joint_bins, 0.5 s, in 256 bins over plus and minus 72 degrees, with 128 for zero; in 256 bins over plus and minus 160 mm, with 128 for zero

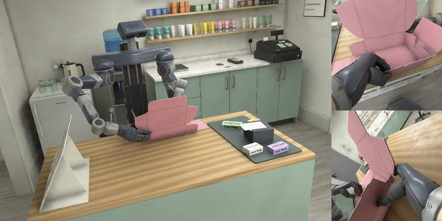R joints 38 94 -131 65 21 58 152, 529 -85 941, -50 83 -25, 86 45 -22, 96, tips 14 -10 123, 21 104 125, 4 104 125, -13 105 122, -28 103 103. L joints 49 12 -45 129 39 -98 29, 384 100 912, -11 -57 -81, -99 4 10, 0, tips 19 -40 122, 23 -52 124, 5 -54 123, -12 -54 121, -26 -53 109. Torso joints 527. Base. Camera 1887 -314 1555, -90 25 -35, 29 95 -8

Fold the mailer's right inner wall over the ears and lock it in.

145 138 134 172 141 79 130 255 128 128 128 128 128 128 128 128 128 128 128 128 128 128 128 128 128 128 128 128 128 128 0 128 128 128 128 128 128 128 128 128 128 128 128 128 128 128 128 128 128 128
